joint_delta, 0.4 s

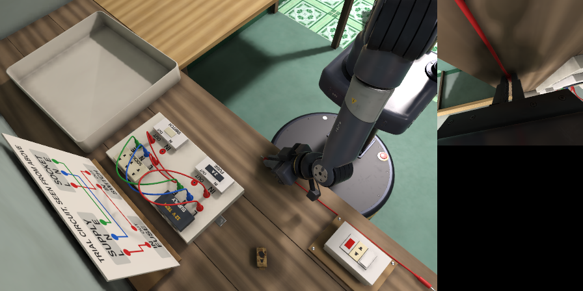R joints -17 59 99 -58 54 -27, 445 -43 16, 3 -71 -70, 100 4 0, 10. Torso joints 527. Camera 827 195 853, -33 -39 -86, -70 71 -6

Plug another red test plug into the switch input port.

R532428534527469460491
